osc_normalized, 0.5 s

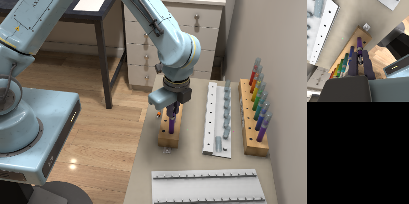R 517 88 127, 0 0 -100, -67 -74 1, 10. Camera 546 -500 684, -11 74 -67, 99 15 1

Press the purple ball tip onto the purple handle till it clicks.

[0.003, 0.000, -0.025, 0.000, 0.000, 0.000, 1.00]
